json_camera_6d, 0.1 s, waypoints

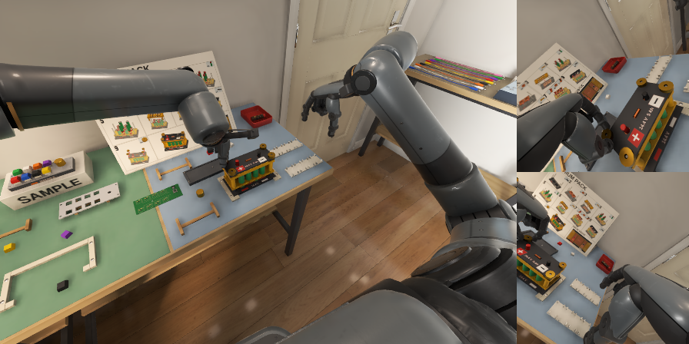R 169 -136 580, -1 69 73, -53 -62 57, 52, tips 17 0 124, 28 93 126, 6 44 75, -13 40 67. L -99 -36 593, -1 69 72, 16 71 -68, 6, tips 16 -30 123, 25 -60 125, 6 -45 63, -13 -42 57. Base. Camera 505, 0 -69 -73
{"right": {"position": [0.169, -0.136, 0.580], "rotation": [-0.845, 0.383, -0.373, -0.534, -0.620, 0.575], "gripper": 0.052, "thumb": [0.017, 0.000, 0.124], "index": [0.028, 0.093, 0.126], "middle": [0.006, 0.044, 0.075], "ring": [-0.013, 0.040, 0.067]}, "left": {"position": [-0.099, -0.036, 0.593], "rotation": [0.987, -0.107, 0.122, 0.162, 0.714, -0.681], "gripper": 0.006, "thumb": [0.016, -0.030, 0.123], "index": [0.025, -0.060, 0.125], "middle": [0.006, -0.045, 0.063], "ring": [-0.013, -0.042, 0.057]}, "base": [0.000, 0.000, 0.000]}

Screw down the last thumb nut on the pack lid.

{"right": {"position": [0.169, -0.137, 0.579], "rotation": [-0.842, 0.388, -0.375, -0.539, -0.618, 0.572], "gripper": 0.035, "thumb": [0.017, 0.013, 0.124], "index": [0.027, 0.083, 0.126], "middle": [0.006, 0.044, 0.075], "ring": [-0.013, 0.040, 0.066]}, "left": {"position": [-0.100, -0.036, 0.593], "rotation": [0.987, -0.106, 0.124, 0.162, 0.713, -0.682], "gripper": 0.008, "thumb": [0.016, -0.029, 0.123], "index": [0.025, -0.061, 0.125], "middle": [0.006, -0.045, 0.063], "ring": [-0.013, -0.041, 0.058]}, "base": [0.000, 0.000, 0.000]}
